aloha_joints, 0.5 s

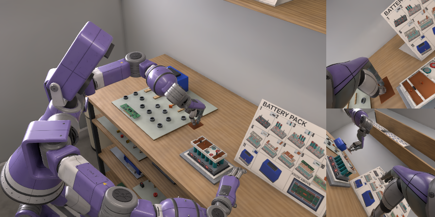R joints 112 54 -110 63 19 47 50, 657 -246 152, 56 48 -67, 21 71 68, 96, tips 15 -12 123, 21 106 124, 4 106 125, -13 107 122. L joints 118 36 -95 100 53 -93 93, 582 160 148, 0 8 -100, -86 -50 -4, 0, tips 15 -36 125, 16 -53 126, 6 -43 72, -10 -40 63. Torso joints 438. Base. Camera 367 -1087 1105, 4 82 -57, 100 -8 -3
[2.065, 0.624, -1.652, 1.748, 0.927, -1.631, 1.623, 0.00, 0.015, -0.036, 0.125, 0.016, -0.053, 0.126, 0.006, -0.043, 0.072, -0.010, -0.040, 0.063, 1.948, 0.945, -1.924, 1.105, 0.331, 0.822, 0.874, 1.00, 0.015, -0.012, 0.123, 0.021, 0.106, 0.124, 0.004, 0.106, 0.125, -0.013, 0.107, 0.122, 0.438, 0.000, 0.000, 0.000]

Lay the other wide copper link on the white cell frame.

[2.053, 0.225, -1.645, 1.350, 0.929, -1.641, 1.615, 0.00, 0.015, -0.040, 0.124, 0.017, -0.052, 0.125, 0.006, -0.043, 0.072, -0.010, -0.040, 0.063, 1.953, 0.947, -1.925, 1.110, 0.329, 0.820, 0.877, 1.00, 0.015, -0.012, 0.123, 0.021, 0.106, 0.124, 0.004, 0.106, 0.125, -0.013, 0.107, 0.122, 0.437, 0.000, 0.000, 0.000]
